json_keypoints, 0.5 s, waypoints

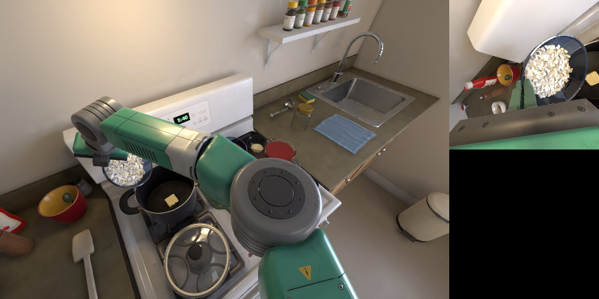R 745 49 1196, 47 27 -84, -28 -85 -44, 3. Base. Head -34 47. Camera 266 -44 1611, 56 -38 -73, -56 -83 0
{"arm": {"points": [688.2, 15.9, 1296.6, 748.4, 58.7, 1201.3, 741.8, 38.7, 1191.0]}, "base": [0.0, 0.0, 0.000], "head": [-0.600, 0.819]}

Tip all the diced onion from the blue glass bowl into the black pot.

{"arm": {"points": [637.1, -38.1, 1280.3, 716.2, 23.0, 1213.2, 713.3, 8.7, 1199.6]}, "base": [0.1, 0.0, 0.000], "head": [-0.596, 0.821]}
